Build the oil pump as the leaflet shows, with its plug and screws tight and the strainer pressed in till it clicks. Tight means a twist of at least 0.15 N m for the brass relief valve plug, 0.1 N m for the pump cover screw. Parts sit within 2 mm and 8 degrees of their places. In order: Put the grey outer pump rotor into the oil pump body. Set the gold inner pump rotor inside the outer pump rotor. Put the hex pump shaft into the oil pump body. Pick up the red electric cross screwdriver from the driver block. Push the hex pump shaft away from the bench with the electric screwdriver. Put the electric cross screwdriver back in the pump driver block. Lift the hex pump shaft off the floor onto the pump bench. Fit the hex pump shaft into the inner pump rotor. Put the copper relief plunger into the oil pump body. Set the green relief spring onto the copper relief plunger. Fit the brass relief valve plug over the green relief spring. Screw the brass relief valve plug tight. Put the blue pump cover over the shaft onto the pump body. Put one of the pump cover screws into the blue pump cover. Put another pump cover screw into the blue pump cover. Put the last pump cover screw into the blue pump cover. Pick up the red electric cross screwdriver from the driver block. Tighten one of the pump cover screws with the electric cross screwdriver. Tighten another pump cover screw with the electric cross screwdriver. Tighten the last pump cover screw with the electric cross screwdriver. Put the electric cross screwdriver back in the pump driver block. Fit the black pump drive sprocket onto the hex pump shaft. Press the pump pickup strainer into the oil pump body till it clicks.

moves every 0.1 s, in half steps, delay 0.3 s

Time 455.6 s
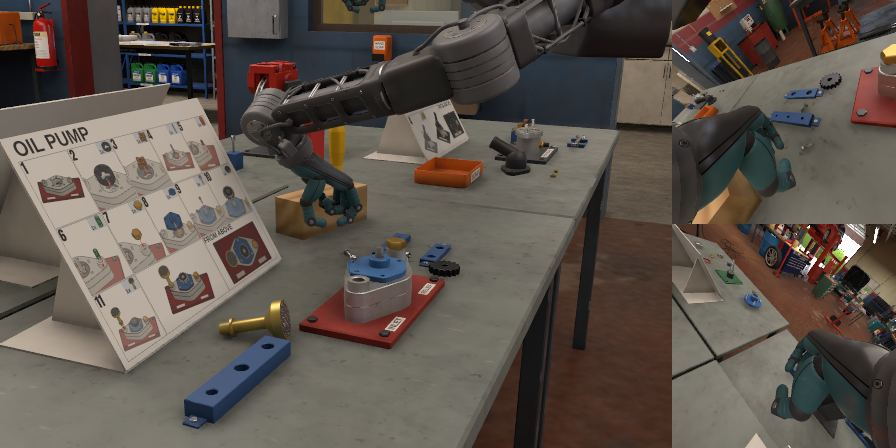C517 R518506722500600500400500505013t517527607i517567608m506543574r490541566e614504752 L499591553500600500408500460008t517470606i518436608m506457574r490460566e548516506

L524534490
L512534496
L502528500
L500520500
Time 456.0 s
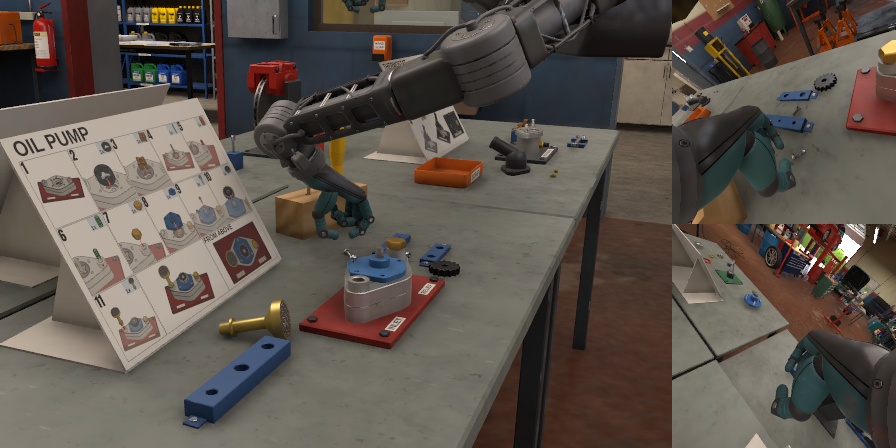C517 R518506722500600500400500505013t517527607i517567608m506543574r490541566e614504752 L505596550500600500408500461008t517470606i518436608m506457574r490460566e551517503

L500510498
hold
hold
hold
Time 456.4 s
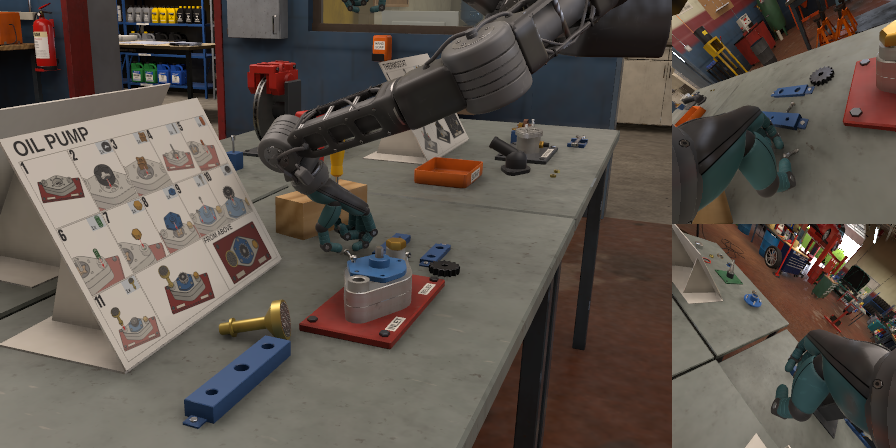C517 R518506722500600500400500505013t517527607i517567608m506543574r490541566e614504752 L506602550500600500408500461008t517470606i518436608m506457574r490460566e552519503

L500500502
L500502502
L500504502
L500506502
L500506502
L500506500
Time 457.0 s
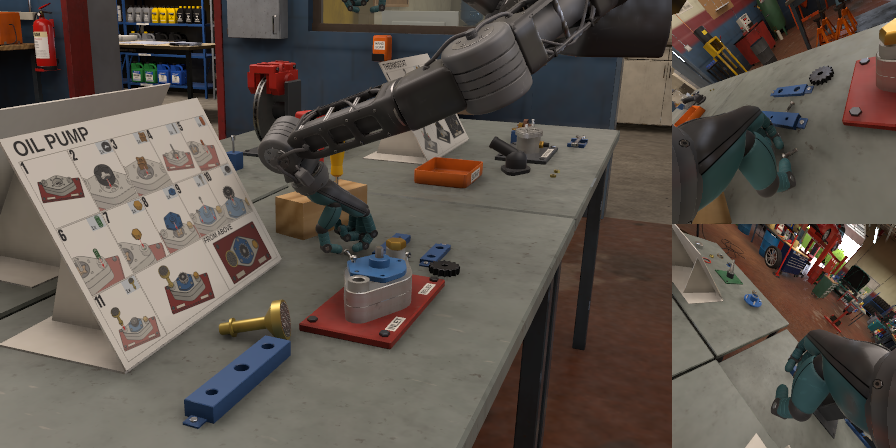C517 R518506722500600500400500505013t517527607i517567608m506543574r490541566e614504752 L506602550500600500408500461008t517470606i518436608m506457574r490460566e552519504

L500506500
L500500500
hold
hold
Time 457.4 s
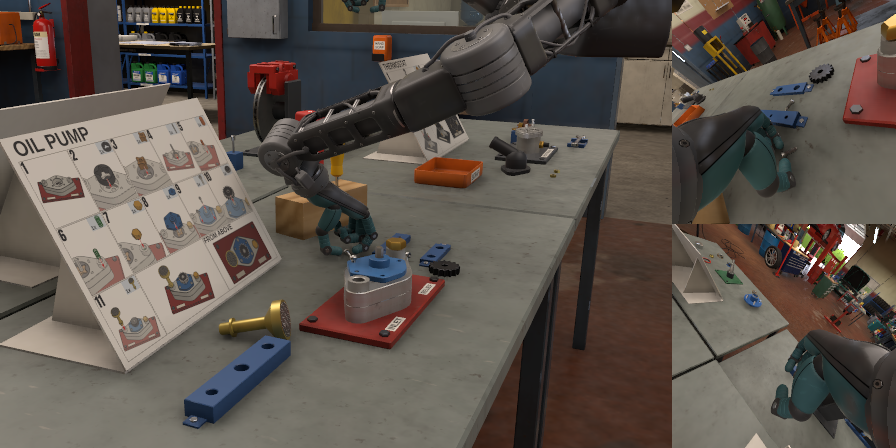C517 R518506722500600500400500505013t517527607i517567608m506543574r490541566e614504752 L506603550500600500408500461008t517470606i518436608m506457574r490460566e552520504

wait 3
Lt500498500i500502500
Lt501495500i501505500
hold
Lt500497500i500505500
Li500505500
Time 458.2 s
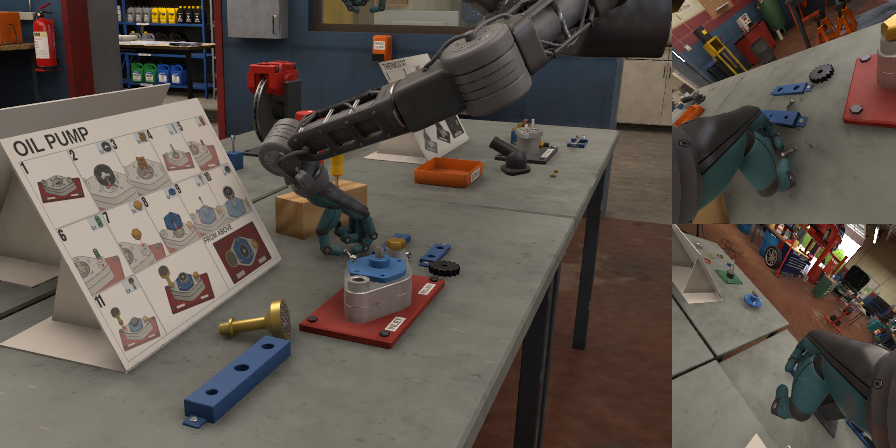C517 R518506722500600500400500505013t517527607i517567608m506543574r490541566e614504752 L506603550500600500408500461007t517469606i518437608m506457574r490460566e552520504

Lt500499500i501505500
Lt500502499i500501499
Lt500500499m500500498r500500498
Lt500497499i500502499m500500497r500500497
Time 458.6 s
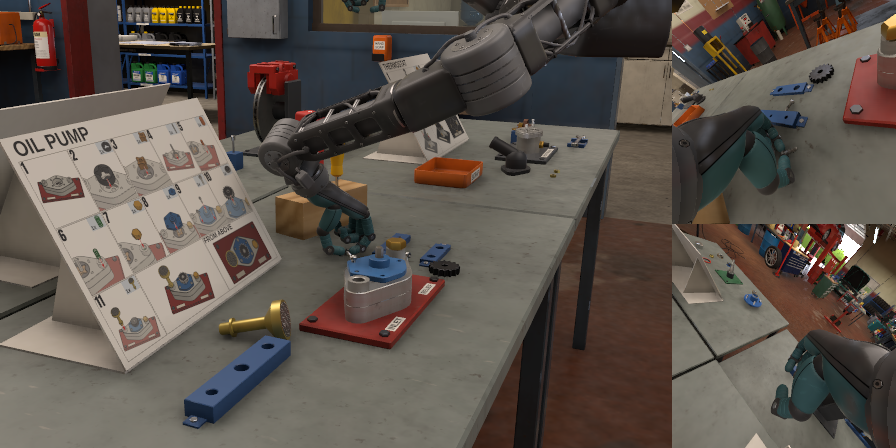C517 R518506722500600500400500505013t517527607i517567608m506543574r490541566e614504752 L506603550500600500408500461001t517465607i518443608m506457574r490460566e552520504

L500498500m500500497
L500494500m500500497r500500497
L500490500r500499498
L500488500m500500498r500499498
